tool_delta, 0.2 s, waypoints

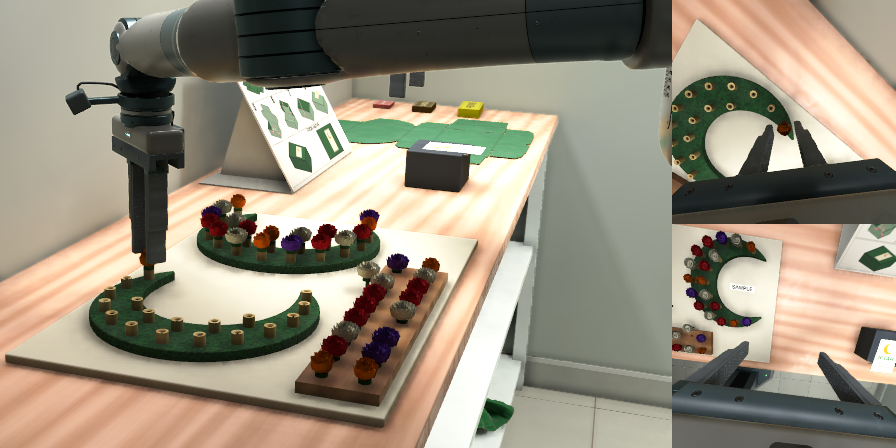R 124 215 1563, 0 100 0, 29 0 96, 128. L -227 392 1205, 0 100 0, -53 0 85, 39. Base. Camera 1317, 1 28 96, 100 -4 0

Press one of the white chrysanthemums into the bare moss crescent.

R500500500500500500500 L483489480500501501500 B499500500
